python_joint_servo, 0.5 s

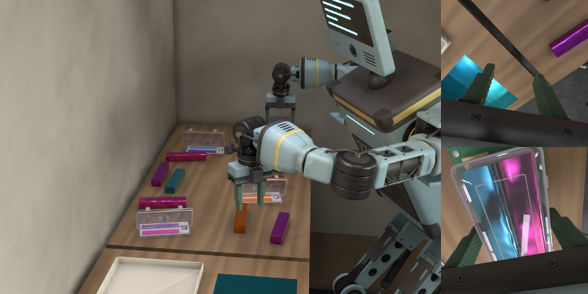R joints 123 128 -96 105 -93 88 90, 153 -679 79, -1 1 -100, -92 40 1, 87. L joints 121 26 -85 88 92 -97 -18, 546 115 159, -1 1 -100, -99 -17 1, 55. Torso joints 385. Base. Camera 1060 1621 950, -26 -89 -37, -96 28 0
right.servo_j([2.141, 2.242, -1.677, 1.831, -1.625, 1.543, 1.570])
right.gripper.move(0.087)
left.servo_j([2.110, 0.450, -1.477, 1.538, 1.607, -1.693, -0.306])
left.gripper.move(0.055)
torso.move(0.385)
base.move(0.000, 0.000, 0.000)

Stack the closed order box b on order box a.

right.servo_j([2.150, 2.245, -1.699, 1.832, -1.638, 1.522, 1.578])
right.gripper.move(0.084)
